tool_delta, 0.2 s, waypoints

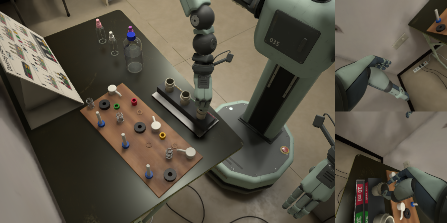R 127 719 512, 1 100 0, -3 1 -100, 12, tips 13 22 104, 13 56 106, 6 37 61, -8 34 54. L 310 612 193, 0 100 0, 73 0 69, 81, tips 13 10 103, 18 -89 104, 3 -89 105, -11 -90 102. Base. Camera 827, 1 83 56, 100 -1 0

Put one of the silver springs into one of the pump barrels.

R500500497500500500501t500500500i500500500m499500501 L500500500500500500500 B500500500
